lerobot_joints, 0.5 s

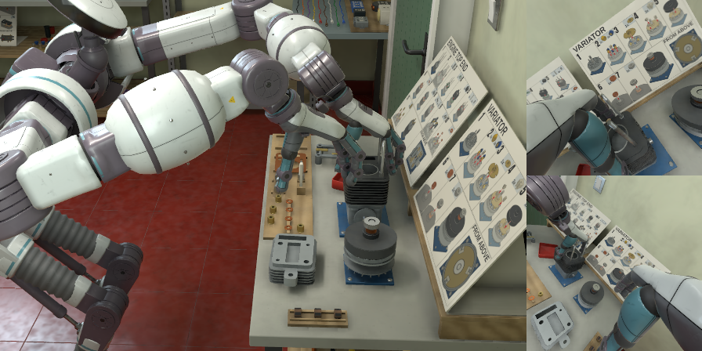R joints -11 106 68 101 100 -70 7, 719 -445 287, 0 0 -100, 94 34 0, 111, tips 21 -8 153, 30 124 155, 6 124 155. L joints 141 13 -98 86 69 -76 77, 850 -140 147, 0 0 -100, -100 0 0, 108, tips 22 8 153, 29 -118 157, 6 -123 154. Torso joints 275. Base. Camera 686 -1513 896, -5 87 -49, 100 5 -1
{"right_j1.pos": -11.0, "right_j2.pos": 105.5, "right_j3.pos": 68.1, "right_j4.pos": 101.3, "right_j5.pos": 100.3, "right_j6.pos": -70.0, "right_j7.pos": 7.1, "right_grip.pos": 93, "right_thumb_x.pos": 21.4, "right_thumb_y.pos": -7.7, "right_thumb_z.pos": 153.4, "right_index_x.pos": 29.6, "right_index_y.pos": 123.8, "right_index_z.pos": 154.5, "right_middle_x.pos": 6.0, "right_middle_y.pos": 123.8, "right_middle_z.pos": 154.6, "left_j1.pos": 141.2, "left_j2.pos": 13.4, "left_j3.pos": -98.5, "left_j4.pos": 86.2, "left_j5.pos": 68.6, "left_j6.pos": -75.8, "left_j7.pos": 77.2, "left_grip.pos": 91, "left_thumb_x.pos": 21.5, "left_thumb_y.pos": 7.6, "left_thumb_z.pos": 153.4, "left_index_x.pos": 29.4, "left_index_y.pos": -118.3, "left_index_z.pos": 156.8, "left_middle_x.pos": 5.6, "left_middle_y.pos": -123.5, "left_middle_z.pos": 154.3, "t1.pos": 274.7, "forward.pos": 0.0, "left.pos": 0.0, "turn_left.pos": 0.0}

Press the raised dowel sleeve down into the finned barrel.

{"right_j1.pos": -11.2, "right_j2.pos": 105.6, "right_j3.pos": 68.0, "right_j4.pos": 101.3, "right_j5.pos": 100.2, "right_j6.pos": -69.8, "right_j7.pos": 7.0, "right_grip.pos": 93, "right_thumb_x.pos": 21.5, "right_thumb_y.pos": -7.3, "right_thumb_z.pos": 153.8, "right_index_x.pos": 29.8, "right_index_y.pos": 124.4, "right_index_z.pos": 155.0, "right_middle_x.pos": 5.7, "right_middle_y.pos": 124.2, "right_middle_z.pos": 154.5, "left_j1.pos": 140.3, "left_j2.pos": 13.5, "left_j3.pos": -98.7, "left_j4.pos": 86.4, "left_j5.pos": 67.9, "left_j6.pos": -75.4, "left_j7.pos": 77.6, "left_grip.pos": 89, "left_thumb_x.pos": 21.6, "left_thumb_y.pos": 7.7, "left_thumb_z.pos": 153.0, "left_index_x.pos": 29.4, "left_index_y.pos": -119.7, "left_index_z.pos": 155.8, "left_middle_x.pos": 5.6, "left_middle_y.pos": -123.1, "left_middle_z.pos": 154.3, "t1.pos": 276.4, "forward.pos": 0.2, "left.pos": 0.0, "turn_left.pos": 0.0}
